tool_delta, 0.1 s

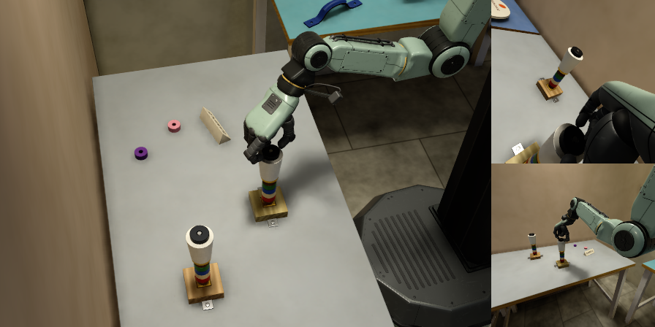R 65 1222 1048, 0 100 0, -78 0 -63, 29, tips 22 23 129, 22 89 130, 8 52 89, -14 48 80. Camera 2228, 1 77 64, 100 -1 0

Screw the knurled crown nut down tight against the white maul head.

R500501500500500467501t500499500i500500499m500500500r500500499
